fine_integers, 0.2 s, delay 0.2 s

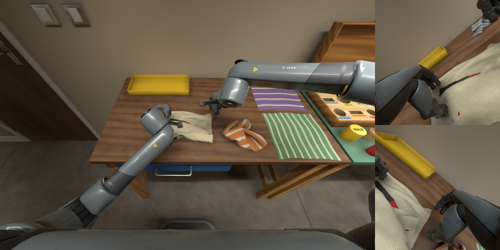R 566 -117 943, 0 0 -100, 100 0 0, 50, tips 17 14 124, 27 80 125, 6 80 125, -16 80 121. L 575 100 879, 21 0 -98, -98 -1 -21, 49, tips 17 -14 123, 27 -80 125, 6 -80 125, -16 -81 121. Base. Head 0 52. Camera 125 0 1416, 62 0 -79, 0 -100 0
56606,-11747,94330,22216,22158,44,4952,1724,1390,12375,2659,8026,12476,560,7958,12466,-1559,8048,12123,57483,9983,87915,-21171,21005,-2240,4939,1697,-1395,12340,2653,-7960,12470,560,-8010,12496,-1559,-8052,12131,0,0,0,22,9074

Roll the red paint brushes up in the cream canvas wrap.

56083,-11877,94815,22135,22220,73,4944,1717,1388,12377,2649,8019,12478,560,7968,12464,-1593,8024,12122,57443,9995,87796,-21174,21005,-2243,4973,1706,-1357,12343,2636,-7983,12471,560,-8002,12501,-1593,-8028,12129,-2,0,-1,44,9065
